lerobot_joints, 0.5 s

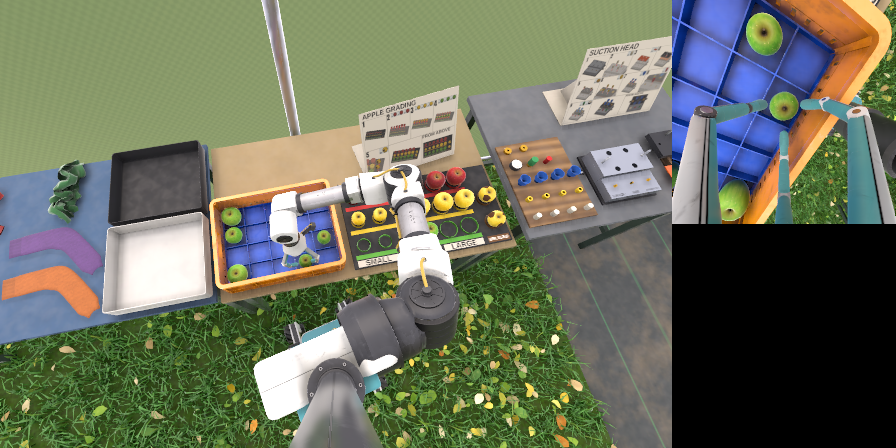R joints 62 28 -95 98 -115 82 87, 366 -37 87, -7 -8 -99, -98 21 6, 57, tips 0 -36 199, 31 18 199, -30 17 199. Torso joints 494. Base. Camera 29 -28 1253, 33 -14 -93, -39 -92 0
{"j1.pos": 61.7, "j2.pos": 27.5, "j3.pos": -95.1, "j4.pos": 98.0, "j5.pos": -115.4, "j6.pos": 82.1, "j7.pos": 86.8, "grip.pos": 33, "thumb_x.pos": 0.0, "thumb_y.pos": -35.6, "thumb_z.pos": 199.1, "index_x.pos": 30.6, "index_y.pos": 17.7, "index_z.pos": 198.9, "middle_x.pos": -29.7, "middle_y.pos": 17.3, "middle_z.pos": 198.9, "t1.pos": 493.8, "forward.pos": 0.0, "left.pos": 0.0, "turn_left.pos": 0.0}

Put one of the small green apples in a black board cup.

{"j1.pos": 58.5, "j2.pos": 26.9, "j3.pos": -96.4, "j4.pos": 94.1, "j5.pos": -118.4, "j6.pos": 78.3, "j7.pos": 85.3, "grip.pos": 36, "thumb_x.pos": 0.0, "thumb_y.pos": -37.7, "thumb_z.pos": 200.0, "index_x.pos": 32.3, "index_y.pos": 19.0, "index_z.pos": 199.8, "middle_x.pos": -32.7, "middle_y.pos": 18.6, "middle_z.pos": 199.8, "t1.pos": 493.9, "forward.pos": 0.0, "left.pos": 0.0, "turn_left.pos": 0.0}
